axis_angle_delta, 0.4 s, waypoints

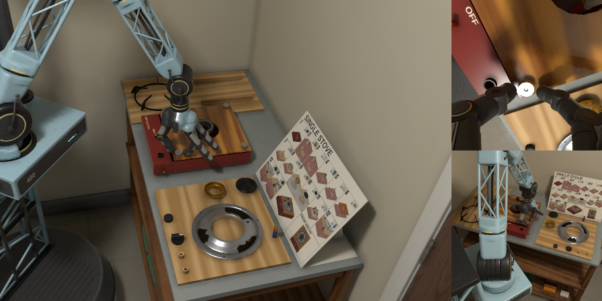R 452 344 104, 0 0 -100, 98 22 0, 27, tips 0 -27 175, 30 122 159, 0 24 178, -30 117 164. Base. Camera 999 -851 1247, -23 72 -65, 93 37 8

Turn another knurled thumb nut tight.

position: 0.0 0.0 0.0; rotation: 0.01 0.01 1.00 48.3; gripper: 2.7; thumb: 0.0 0.1 0.0; index: 0.0 0.3 -0.3; middle: 0.0 0.0 0.0; ring: 0.0 0.4 -0.4
